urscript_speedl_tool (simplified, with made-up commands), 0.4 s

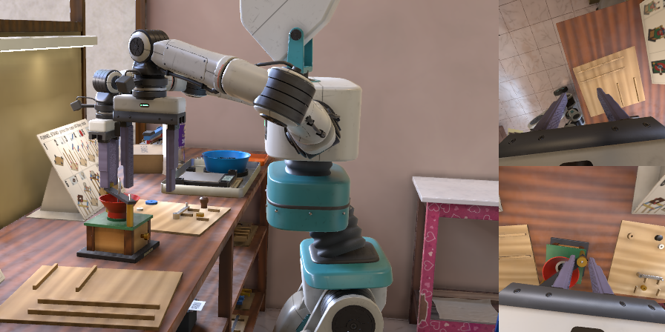R -352 405 1817, 0 100 0, 26 0 97, 34. L -183 299 1344, 0 100 0, -97 0 25, 75. Base. Camera 573, 1 19 98, 100 -3 0

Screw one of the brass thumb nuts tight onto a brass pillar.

right: speedl(in_tool([0.001, 0.000, 0.000, -0.02, -0.01, -1.97]), a=5)
right: rq_move(228)
left: speedl(in_tool([0.000, 0.000, 0.000, 0.00, 0.00, 0.00]), a=5)
left: rq_move(106)
set_base([0.000, 0.000, 0.000])
